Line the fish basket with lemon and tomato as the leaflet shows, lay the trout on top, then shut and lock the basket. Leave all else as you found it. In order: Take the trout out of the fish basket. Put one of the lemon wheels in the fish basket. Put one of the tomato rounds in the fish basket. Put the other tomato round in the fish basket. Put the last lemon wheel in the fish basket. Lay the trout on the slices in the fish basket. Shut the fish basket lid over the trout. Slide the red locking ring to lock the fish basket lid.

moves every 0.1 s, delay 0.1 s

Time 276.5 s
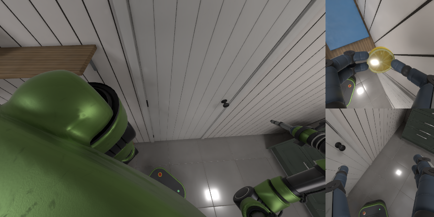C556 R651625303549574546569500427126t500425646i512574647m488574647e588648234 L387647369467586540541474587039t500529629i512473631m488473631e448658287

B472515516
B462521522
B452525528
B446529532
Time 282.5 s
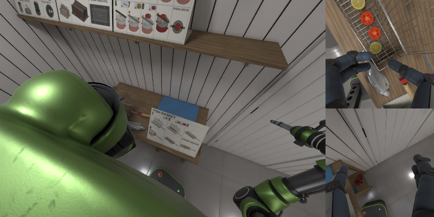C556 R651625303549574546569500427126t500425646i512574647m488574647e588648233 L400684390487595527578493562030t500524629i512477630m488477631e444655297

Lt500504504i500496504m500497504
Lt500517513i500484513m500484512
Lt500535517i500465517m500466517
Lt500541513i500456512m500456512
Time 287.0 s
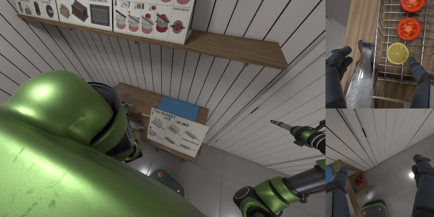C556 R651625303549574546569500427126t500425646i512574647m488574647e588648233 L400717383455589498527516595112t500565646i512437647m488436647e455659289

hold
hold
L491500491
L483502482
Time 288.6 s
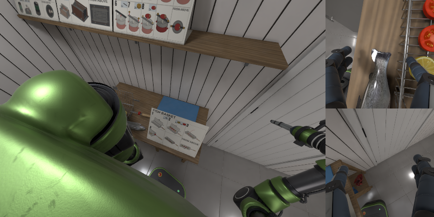C556 R651625303549574546569500427126t500425646i512574647m488574647e588648234 L392722374455589498527516595110t500564646i512437647m488436647e455659284

L505497505
L502493502
L500483500
L499474499
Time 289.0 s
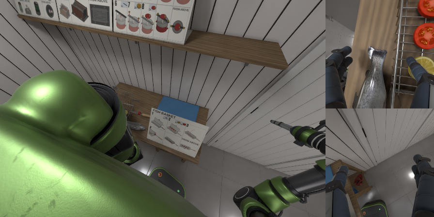C556 R651625303549574546569500427126t500425646i512574647m488574647e588648233 L393721376455589498527516595110t500564646i512437647m488436647e455659285

L499476499
hold
hold
hold
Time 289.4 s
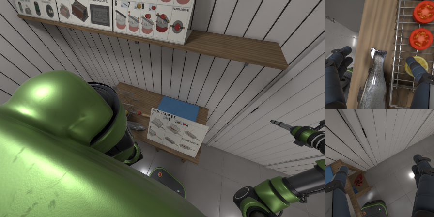C556 R651625303549574546569500427126t500425646i512574647m488574647e588648234 L393715376455589498527516595110t500564646i512437647m488436647e455659285

L500499499
hold
L501497499
L504486498
L509472496501500500500t500496500i500504500m500504500
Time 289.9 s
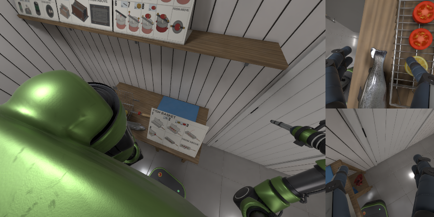C556 R651625303549574546569500427126t500425646i512574647m488574647e588648233 L393714376455589498527516595110t500564646i512437647m488436647e455659285

L521462490506500499500t500495500m500505500
L534460482510500498500i500505500
L548472474512499499500t500496500i500505500m500505500
L558487469511498502500i500502500m500502500
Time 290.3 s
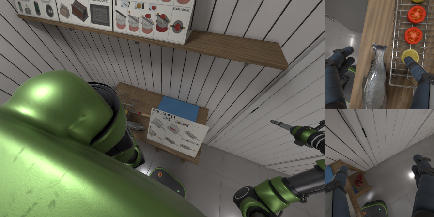C556 R651625303549574546569500427126t500425646i512574647m488574647e588648233 L400704373456590503527510596101t500559646i512441647m488441647e458660280

L562507467507497505500t500493501i500505501m500505501
L562521469503496507500t500498500i500502500m500502500
L553531474500495508500t500494500i500505500m500505500
L541533480498496509500t500502499i500499499m500500499
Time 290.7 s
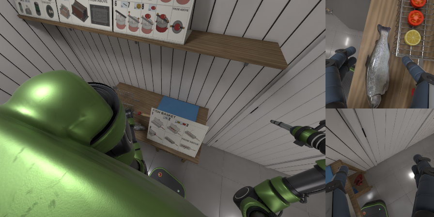C555 R651625303549574546569500427126t500425646i512574647m488574647e587648234 L418706365451587508523504597093t500555646i512445647m488445647e465659262

L526526487m500499500
hold
L505507497499499501500t500502500i500499500
hold
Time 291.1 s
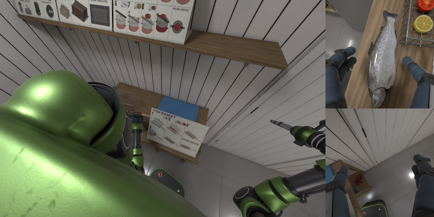C556 R651625303549574546569500427126t500425646i512574647m488574647e588648234 L427713360445584505520507598095t500556645i512444646m488444647e463657255

hold
hold
L501511497500502500500t500498500i500502500m500502500
L503522496500504500500t500495500i500504500m500503500
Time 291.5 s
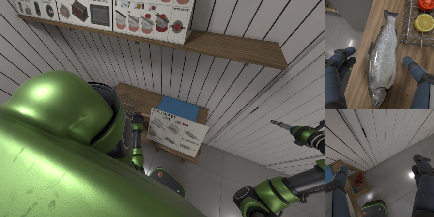C556 R651625303549574546569500427126t500425646i512574647m488574647e587648234 L427713360445584504519508598096t500557645i512444646m488444647e463658255

L503530496500504500500t500498500i500502500m500502500
L503530497500504500500t500494500i500505500m500504500
L501528498t500501500i500500501m500501500
L500525499t500501500
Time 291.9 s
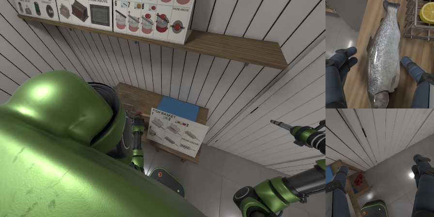C555 R651625303549574546569500427126t500425646i512574647m488574647e587648234 L428722360445583506523508597088t500552645i512448646m488447647e463657255

L500518500i500498500m500499500
hold
hold
L499501499t500495500i500503500m500504500
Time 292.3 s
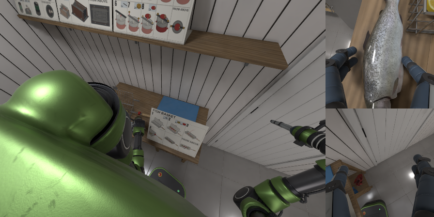C556 R651625303549574546569500427126t500425646i512574647m488574647e588648234 L428727360445583506524508597090t500554645i512447647m488447647e463658256

Lt500488500i500512500m500511500
Lt500488500i500512500m500512500
Lt500488500i500512500m500512500
Lt500488500i500512500m500512500
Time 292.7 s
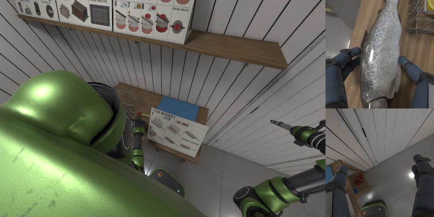C556 R651625303549574546569500427126t500425646i512574647m488574647e587648234 L428727360445583507524508597073t500546645i512456647m488456647e462658256

Lt500500501i500512500m500512500
Lt500501500i500512500m500512500
Lt500495499i500502499m500502499
Lt500486499i500505499m500505499
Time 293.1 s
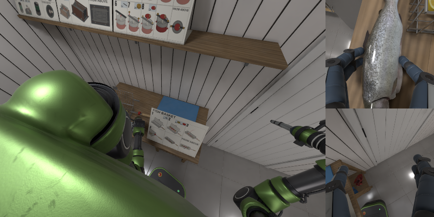C555 R651625303549574546569500427126t500425646i512574647m488574647e587648234 L428727360445583507524508597069t500548646i512462647m488463648e463658256

Lt500479498i500509498m500509498
Lt500479497i500512498m500512498
Lt500481497i500513498m500514498
Lt500482497i500514498m500514498
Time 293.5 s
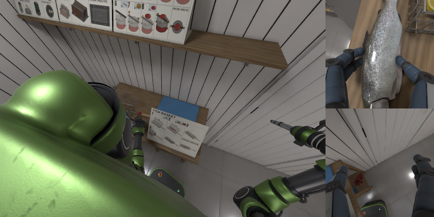C556 R651625303549574546569500427126t500425646i512574647m488574647e587648234 L428727360445583507524508597060t500539645i512462646m488462647e463658255

Lt500483497i500514498m500514497
Lt500483497i500514498m500514497
Lt500483497i500514498m500514498
Lt500483497i500514498
L499498499m500513498
L499485499t500483497m500513498
L499469499t500483497i500513498
